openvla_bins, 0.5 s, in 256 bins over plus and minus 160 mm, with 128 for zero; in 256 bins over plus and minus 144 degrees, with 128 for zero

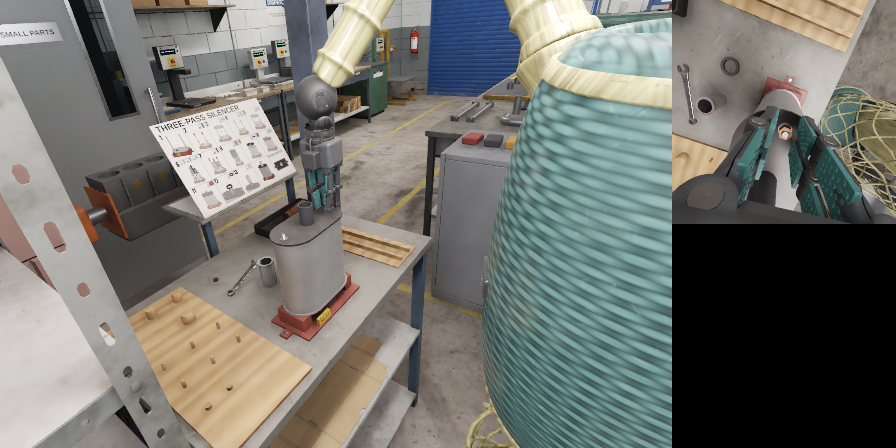R -23 -57 842, 7 87 49, 85 21 -49, 24. Base. Camera 627, -7 -87 -49

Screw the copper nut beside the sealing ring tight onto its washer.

128 128 128 124 80 101 54 128 128 128
